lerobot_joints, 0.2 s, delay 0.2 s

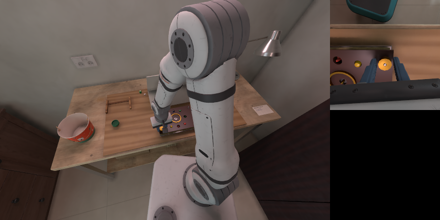R joints -37 21 140 0 19 -166, 329 203 889, 0 0 -100, -39 92 0, 35. Torso joints 521. Base. Head 5 54. Camera -4 156 1543, 59 5 -81, 8 -100 0
{"j1.pos": -37.0, "j2.pos": 21.3, "j3.pos": 139.6, "j4.pos": -0.2, "j5.pos": 19.1, "j6.pos": -165.8, "grip.pos": 32, "t1.pos": 521.1, "forward.pos": 0.0, "left.pos": 0.0, "turn_left.pos": 0.0, "pan.pos": 4.8, "tilt.pos": 54.0}

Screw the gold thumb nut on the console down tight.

{"j1.pos": -37.0, "j2.pos": 21.2, "j3.pos": 139.6, "j4.pos": -0.2, "j5.pos": 19.3, "j6.pos": -165.5, "grip.pos": 0, "t1.pos": 521.1, "forward.pos": -0.2, "left.pos": 0.0, "turn_left.pos": 0.0, "pan.pos": 4.7, "tilt.pos": 54.0}
